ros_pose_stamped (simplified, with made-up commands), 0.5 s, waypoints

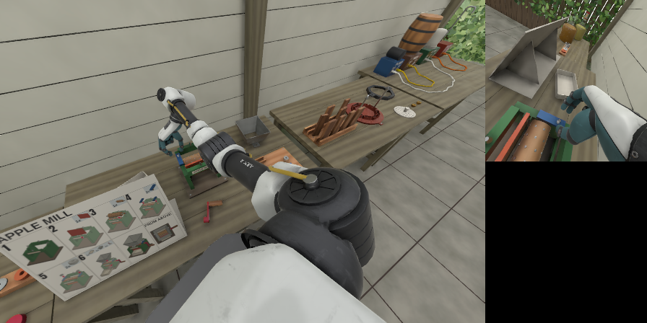R 588 -253 942, -18 7 -98, 40 91 -1, 31, tips 15 23 124, 24 70 125, 6 70 125, -10 40 66, -22 39 60. Base. Head -50 51. Camera 47 -62 1495, 39 -48 -79, -77 -64 1
pose: {position: {x: 0.5880, y: -0.2534, z: 0.9422}, orientation: {x: -0.206, y: -0.974, z: -0.018, w: 0.098}}
gripper: {position: 0.0314}
thumb: {thumb_x: 0.0153, thumb_y: 0.0234, thumb_z: 0.1245}
index: {index_x: 0.0236, index_y: 0.0695, index_z: 0.1251}
middle: {middle_x: 0.0060, middle_y: 0.0701, middle_z: 0.1252}
ring: {ring_x: -0.0101, ring_y: 0.0402, ring_z: 0.0657}
little: {little_x: -0.0216, little_y: 0.0386, little_z: 0.0597}
base: {forward: 0.0000, left: 0.0000, turn_left: 0.000}
head: {pan: -0.880, tilt: 0.895}

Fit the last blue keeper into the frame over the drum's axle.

pose: {position: {x: 0.4984, y: -0.3600, z: 0.9615}, orientation: {x: -0.176, y: -0.983, z: -0.025, w: 0.053}}
gripper: {position: 0.0313}
thumb: {thumb_x: 0.0152, thumb_y: 0.0231, thumb_z: 0.1240}
index: {index_x: 0.0236, index_y: 0.0706, index_z: 0.1251}
middle: {middle_x: 0.0060, middle_y: 0.0702, middle_z: 0.1252}
ring: {ring_x: -0.0101, ring_y: 0.0404, ring_z: 0.0650}
little: {little_x: -0.0214, little_y: 0.0385, little_z: 0.0597}
base: {forward: -0.0002, left: -0.0002, turn_left: 0.000}
head: {pan: -0.878, tilt: 0.894}
